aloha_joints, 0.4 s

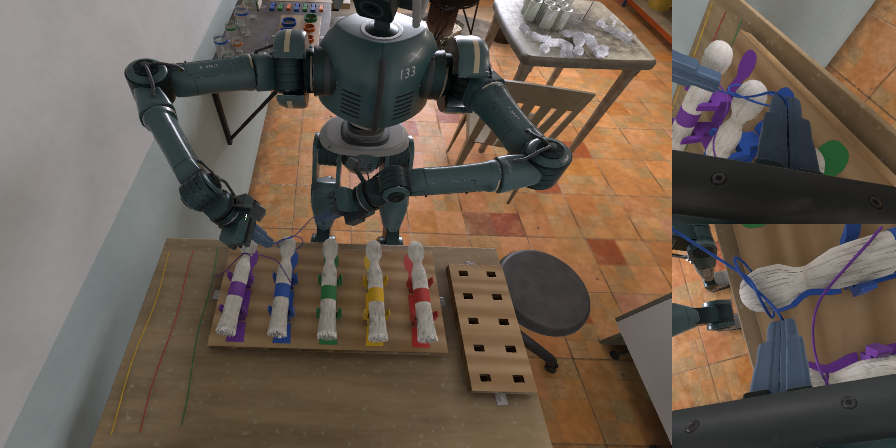R joints 109 66 -117 104 -59 65 -58, 435 -253 94, -2 47 -89, 100 -5 -5, 0. L joints 90 21 -97 108 -87 36 -77, 376 -127 112, -2 -74 -67, -33 64 -69, 0. Torso joints 397. Base. Camera 838 -95 771, -56 1 -83, -2 100 2
[1.566, 0.370, -1.700, 1.891, -1.525, 0.620, -1.345, 0.00, 1.908, 1.156, -2.042, 1.818, -1.038, 1.138, -1.020, 0.00, 0.397, 0.000, 0.000, 0.000]

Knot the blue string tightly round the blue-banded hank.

[1.523, 0.344, -1.654, 1.715, -1.370, 0.677, -1.577, 0.00, 1.851, 1.027, -2.015, 1.616, -0.975, 1.153, -1.106, 0.00, 0.400, 0.000, 0.000, 0.000]
